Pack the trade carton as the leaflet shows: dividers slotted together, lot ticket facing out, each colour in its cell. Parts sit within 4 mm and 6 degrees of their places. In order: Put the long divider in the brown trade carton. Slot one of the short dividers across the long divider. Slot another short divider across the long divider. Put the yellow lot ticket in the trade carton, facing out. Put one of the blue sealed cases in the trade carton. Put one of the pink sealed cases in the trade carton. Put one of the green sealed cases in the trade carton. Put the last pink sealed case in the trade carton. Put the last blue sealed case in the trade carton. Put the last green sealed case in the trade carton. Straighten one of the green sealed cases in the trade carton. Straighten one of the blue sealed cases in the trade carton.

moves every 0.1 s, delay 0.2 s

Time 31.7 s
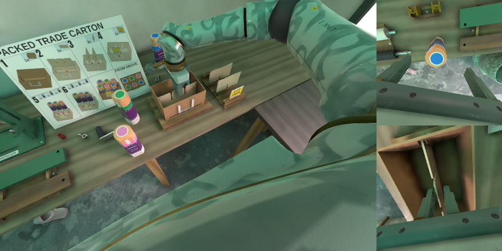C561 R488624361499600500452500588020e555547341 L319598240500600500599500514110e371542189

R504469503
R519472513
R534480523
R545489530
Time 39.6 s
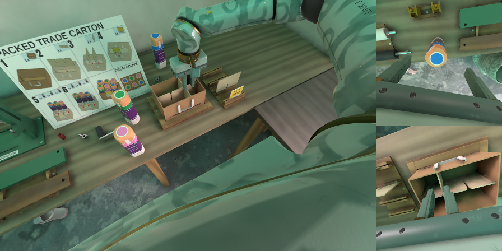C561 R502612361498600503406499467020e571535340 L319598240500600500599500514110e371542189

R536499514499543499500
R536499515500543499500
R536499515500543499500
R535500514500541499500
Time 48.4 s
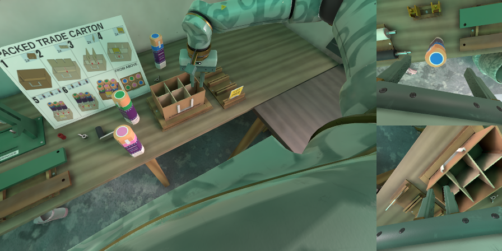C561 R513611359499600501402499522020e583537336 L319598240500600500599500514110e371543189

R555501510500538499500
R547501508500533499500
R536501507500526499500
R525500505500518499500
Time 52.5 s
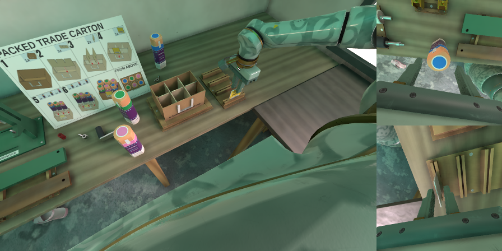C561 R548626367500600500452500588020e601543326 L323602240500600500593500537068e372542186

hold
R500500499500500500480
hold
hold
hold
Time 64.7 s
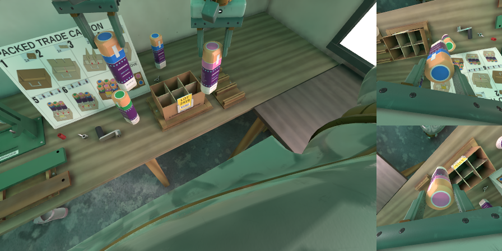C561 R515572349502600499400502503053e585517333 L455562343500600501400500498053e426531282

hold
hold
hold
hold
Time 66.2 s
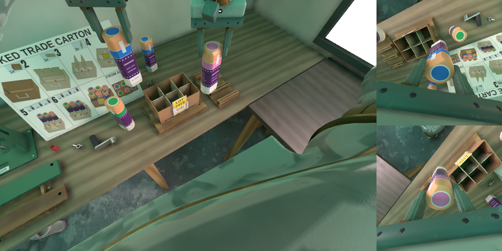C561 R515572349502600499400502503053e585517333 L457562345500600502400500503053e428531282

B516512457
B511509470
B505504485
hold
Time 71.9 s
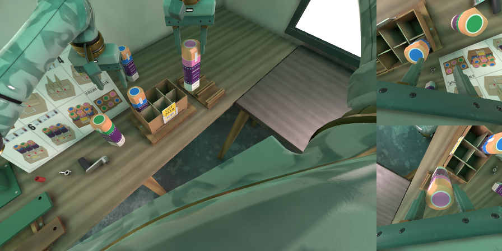C561 R495574356503600499400503503053e565517339 L436597339499600501402500481061e411557272

R459508514 L454503493499486500500
R468510510 L462502495500488500500
R482512506 L473502496500491500500
R493513502 L482501497500494501500
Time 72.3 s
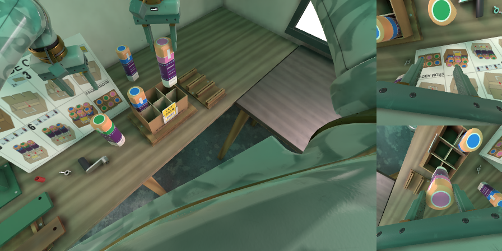C561 R478578362502600499400502502053e546519340 L416598336500600500408500460061e402557266

R500508500 L491500498
R501502500
hold
hold
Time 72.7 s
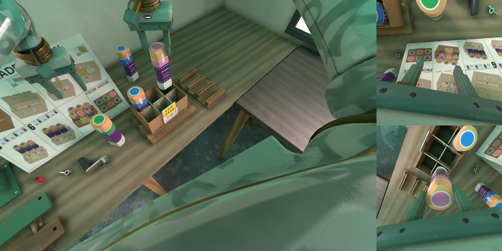C561 R476582363502600499400502502053e544521340 L411599335500600500411500455061e400557265

R501503499
R501506498
R501510499
R501513499
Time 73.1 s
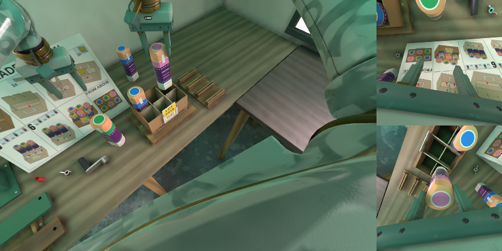C561 R476583362502600499400502502053e544522340 L411599335499600500410499455061e400557265

R501517499
R501521499
R500528500500499501500
R500534500
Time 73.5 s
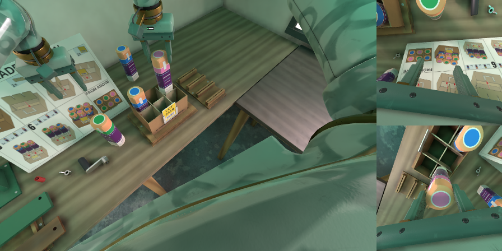C561 R476590362502600499400502502053e544526341 L411599335499600500410499455061e400557265

R500533500
R500529500
R500521499
R500513499
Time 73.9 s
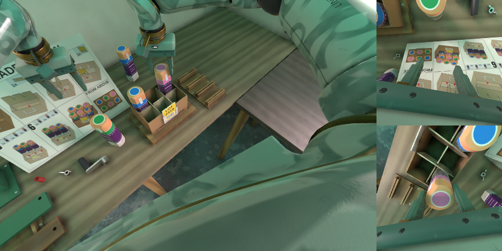C561 R476605363501600499400501502053e543534341 L411599335499600500410499455061e400557265

R500506499
hold
hold
hold
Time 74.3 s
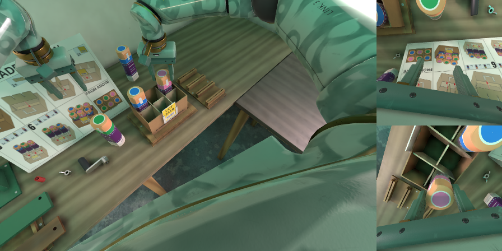C561 R475608363501600499400501502053e542536341 L411599335499600500410499455061e400557265

R500500500 L500500500
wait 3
R500500500500500500510 L500492500500500500507
R500499500500500500508 L499483501
R500493499 L498473502
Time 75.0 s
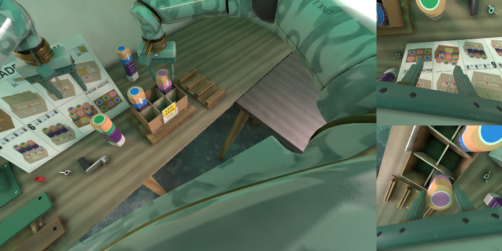C561 R475608363501600499400501502058e542536341 L411598335499600500410500456068e400557265

R500484499500501500500 L499467503
R500472500501505500500 L499463503
R500465502502511501500 L499465502
R500464505503525503500 L499472501
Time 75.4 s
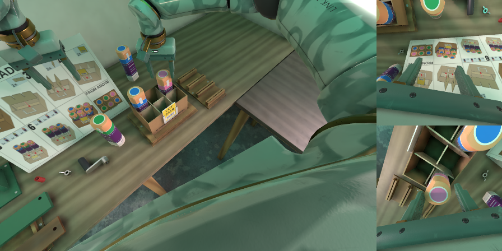C561 R475602363501600500400501505061e543533341 L410585337499600500410499455068e400548267

R500469506504539505500 L499481501
R499476507503546507500 L499490501
R499481508502547508500
R499483508502547508500
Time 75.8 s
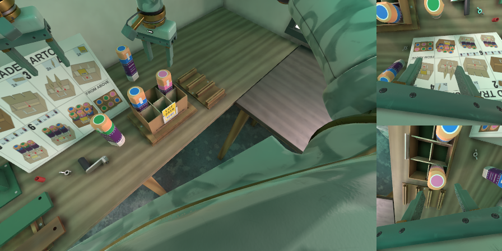C561 R475588365494600505415493553061e548527342 L410576337499600500410499455068e400542269

R499483507501547509500
R499484507500547510500
R499484507499547511500
R499484507497547512500
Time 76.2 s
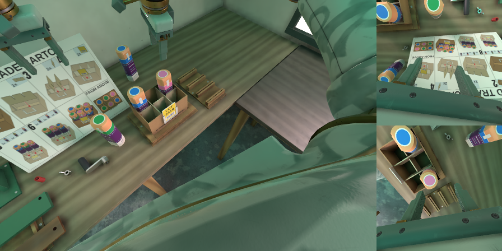C561 R475581369485598512470484594061e553528342 L409576337499600500410499455068e400542269

R499484507496546513500
R499485506496541512500
R500487505496535511500
R500491504497527508500
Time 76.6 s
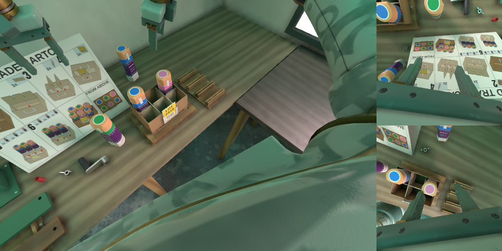C561 R475574372477596518537491593061e557529342 L409576337499600500410499455068e400542268

R500494503498518506500
R499496501498509503500
R500498500499503501500
hold
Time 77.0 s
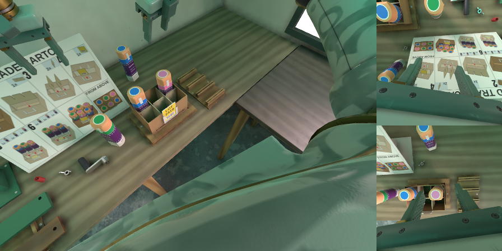C561 R474572373473594521562500578061e559530342 L409576337499600500410499455068e400542269

hold
hold
B500504503
B501511507
L499500498500500499500 B501520513
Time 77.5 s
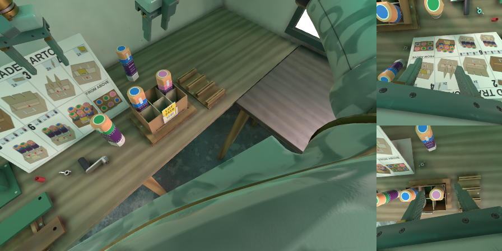C561 R474572373473594521563501578061e558530342 L409576337499600500410499455068e399542268

B502529519
B502536524
B502542527
B502549531
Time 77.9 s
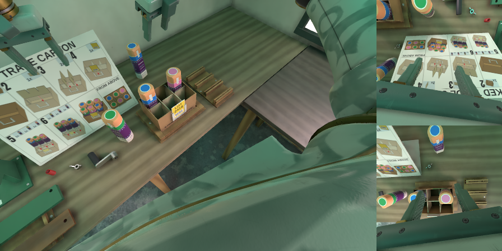C561 R474572373473594521563501578061e555530341 L409576337500600500410500455068e397542266

L500499499 B502555535
R498499498 B502559539
B502562541
B503564542
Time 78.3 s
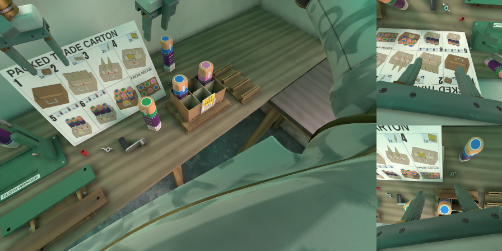C561 R474572373473594521563501578061e554530341 L410576337500600500410500455068e396542265

B503566543
B502567544
B502566543
B502565542
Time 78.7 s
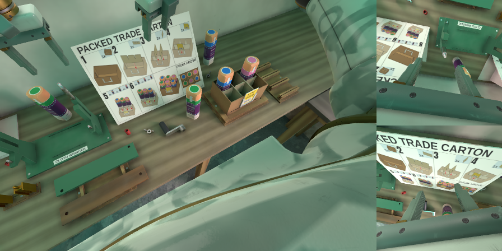C561 R474572373473594521563501578061e554530341 L410576337500600500410500455068e396542265

B502562540
B502557537
B502552535
B502547531
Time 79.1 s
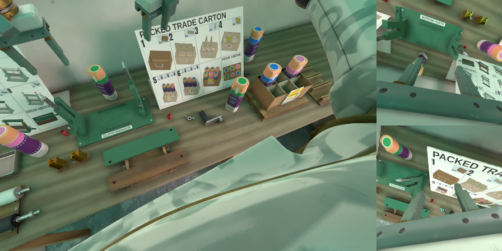C561 R475572373473594521563500578061e555530341 L410576337500600500410500455068e397542266

B502540526
B502533521
B502525517
B501517512
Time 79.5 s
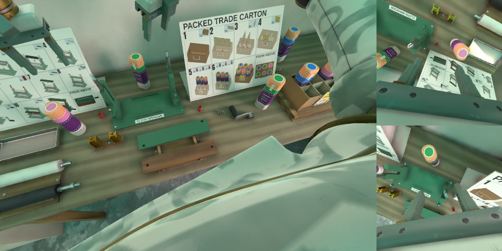C561 R475572373473594521563500578061e557530342 L410576337500600500410500455068e399542267

B500509506
hold
hold
hold
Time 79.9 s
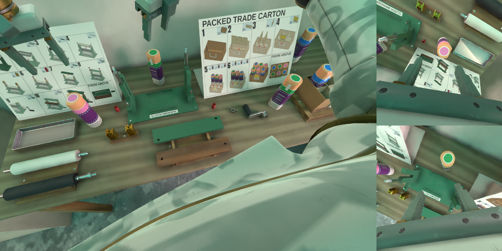C561 R475572373473594521563500578061e559530342 L410576337500600500410500455068e401542269

hold
hold
hold
hold
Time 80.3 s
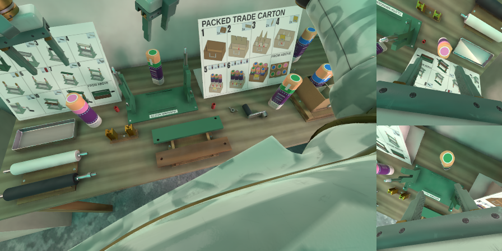C561 R474572373473594521563500578061e559530342 L410576337500600500410500455068e400542268

R498505504500499501507 L499507499500494500500
R494512510501497501500 L496516499500488500500
R490520517501495502500 L493527498500481500500
R487525522502493503500 L491535498500475500500
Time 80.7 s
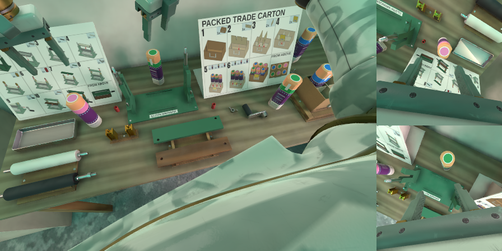C561 R474573375472594521562501579069e558532342 L409578337500600500413500450068e399544268

R484531527503491504500 L491538498500473500500
R482534531503491505500 L492536497500474500500
R483533529503492505500 L493528497500480501500
R486528525503493504500 L495519498501486500500
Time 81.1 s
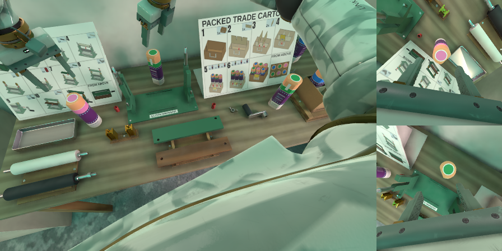C561 R468585385466592520552501585068e551540342 L406593337500600500436500423068e398551265

R490519518503495503500 L498509499501493500500
R493513512502496502500
R497506506
R499502502
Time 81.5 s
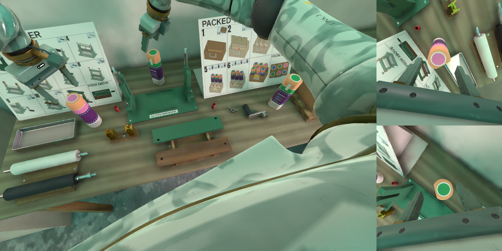C561 R462596395460590519544500590068e543546341 L404600336500600500451500413068e398554264

L501499500500500500500
hold
R501500499 L500500500
R502506500500499501500 L500506499
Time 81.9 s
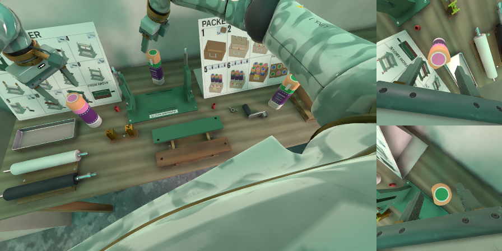C561 R462597396459589519543500590068e542546340 L404600336500600500451500413068e398554264

R502513500500498501500 L500513499
R502519499 L500519499
R500522498 L501521499
R500520499 L500519499
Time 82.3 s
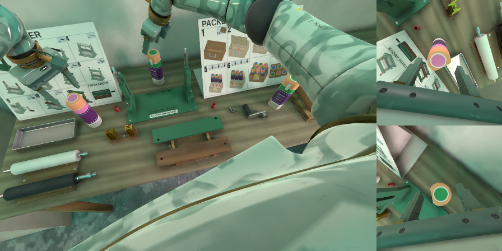C561 R462601396458589519542500591068e542549340 L404604336500600500451500413068e399557264

R500515499 L500514499
R501507500 L500507500
hold
R500499499
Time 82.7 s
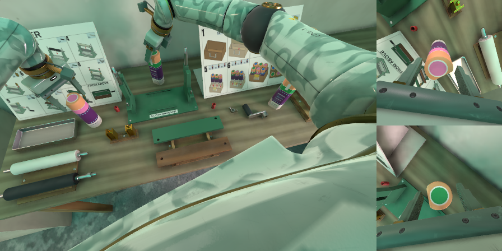C561 R462609396459589519542500591068e541553339 L404611336500600500451500413068e400560264

hold
R500500499500500500475 L500500499500500500481
hold
hold
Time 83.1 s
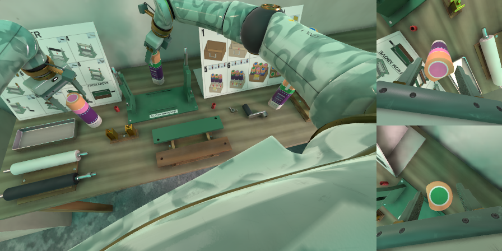C561 R462609396458589519542500591048e541553339 L404612336500600500451500413067e400560264

hold
R500498500500500500495 L501498500
R500491500 L501492500
R500482500 L500483500
R501471499 L500473499
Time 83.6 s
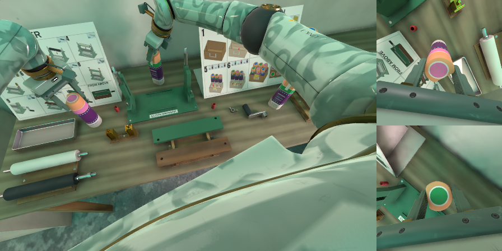C561 R462608396458589519542500591047e541552339 L404611336500600500451500413053e400559264

R503463496500499500500 L501464499500498500500
R507457484500494499500 L507456497500491500500
R512455472500489499500 L515450495500482500500
R517457461499485499500 L525451490499469500500
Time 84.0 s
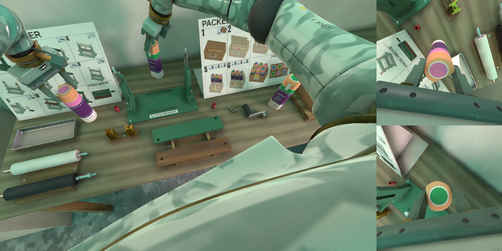C561 R464593393458589518539500592047e546544341 L405596336500600500456500410053e397552264

R520460455498482499500 L532454487499458500500
R521461453498481499500 L536457486500453500500
R521461453499481499500 L537458485500452500500
R520461453499482500500 L537460485499452500500
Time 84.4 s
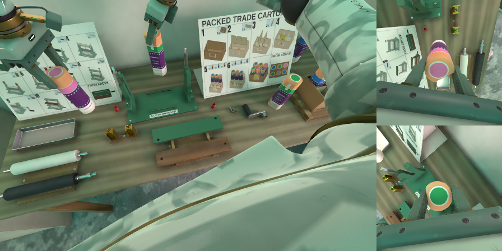C561 R471576376457590507516500599047e561536342 L417577331499600500510501401053e394537264

R520461454498482501500 L536462486499454499500
R522461456498483501500 L531467488500460499500
R523463460499485501500 L525472490500467500500
R521467467499488501500 L518480493500476500500
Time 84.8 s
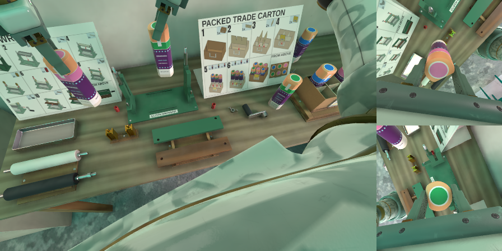C561 R480560356456590496490500600047e572529340 L431561325499600500568500427053e396518263

R520473475499492501500 L513486495500484500500
R516479484499495501500 L507493498500491500500
R512486490
R506493495
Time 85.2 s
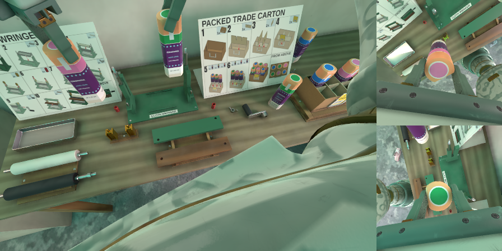C561 R489548345455589490478500597047e580525337 L437555323499600499585500448053e399510263

R502497498
hold
L500499499
hold
B499498500
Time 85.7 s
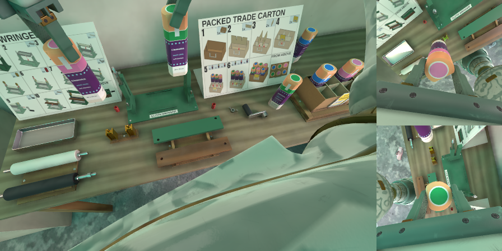C561 R490546344455589489477501597047e581524336 L437555323499600499585500448053e399510263

B498495500
B497491500
B496488500
B495484500
B494481500
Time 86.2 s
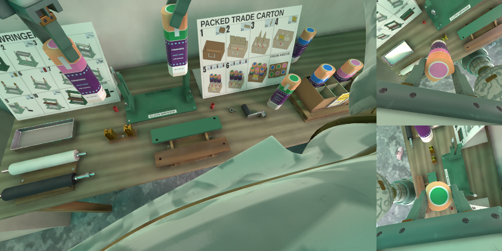C561 R490546344455589489477500597047e582524336 L437555323499600499585500448053e400510263

B493477500
B491474500
B490471500
B490468500
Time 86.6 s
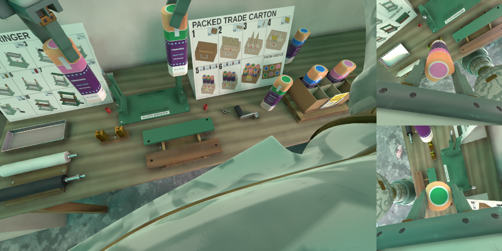C561 R490546344455589489477501597047e583524336 L437555323499600499585500448053e401510263

B489465500
B488462500
B487460500
B486458500
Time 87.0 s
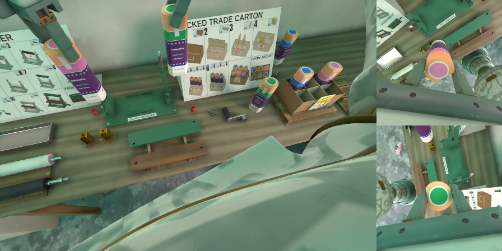C561 R490546344455589489477501597047e584524337 L437555323499600499585500448053e402510263

B485457500
B485455500
B485453500
B484451500
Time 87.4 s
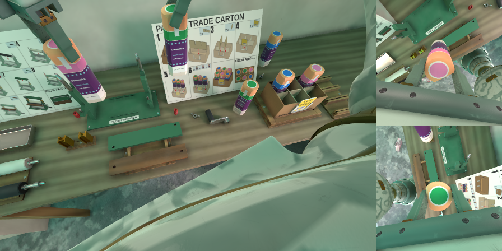C561 R490546344455589489477500597047e584524337 L437555323499600499585500448053e402510264

B484450500
B484450500
B484451500
B483450500
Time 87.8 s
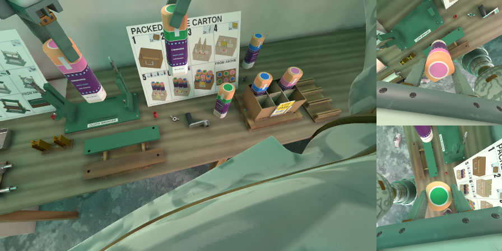C561 R490546344455589489477500597047e584524337 L437555323499600499585500448053e402510264

B483450500
B484450500
B484451500
B484452500
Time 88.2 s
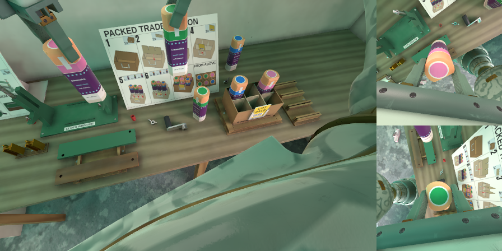C561 R490546344455589489477500597047e584524337 L437555323499600499585500448053e402510264

B485454500
B486455500
B486456500
B486458500
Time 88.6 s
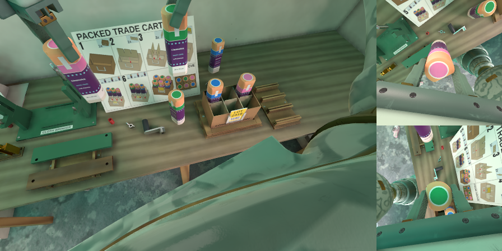C561 R490546344455589489477500597047e584524337 L437555323499600499585500448053e402510264

B487460500
B488463500
B488466500
B489469500
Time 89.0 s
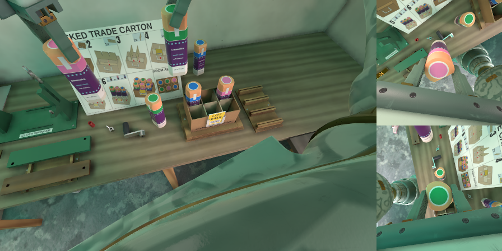C561 R490546344455589489477500597047e583524337 L437555323499600499585500448053e401510263

B491471500
B492474500
B493478500
B494481500
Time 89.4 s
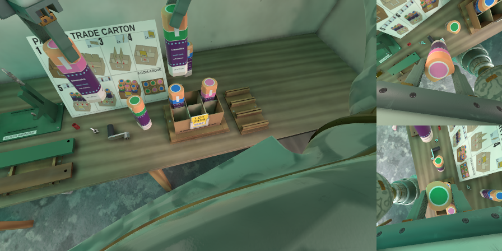C561 R490546344455589489477500597047e583524337 L437555323499600499585500448053e400510263

B495485500
B496488500
B497492500
B498495500
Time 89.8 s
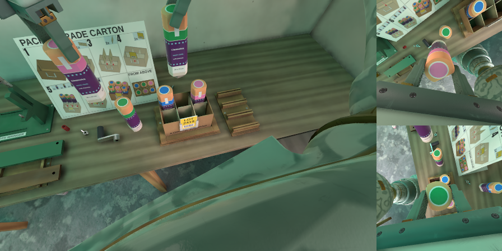C561 R490546344455589489477500597047e582524336 L437555323499600499585500448053e400510263

hold
hold
hold
R499508501
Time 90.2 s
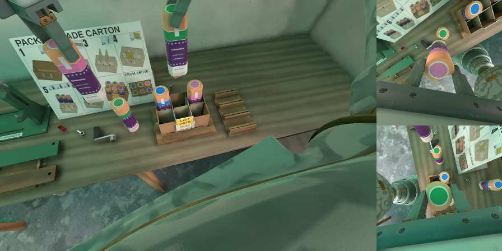C561 R490546344455589489477500597047e581524336 L437555323499600499585500448053e399510263

R497517503
R496526506
R495530507500499500500
R495527506
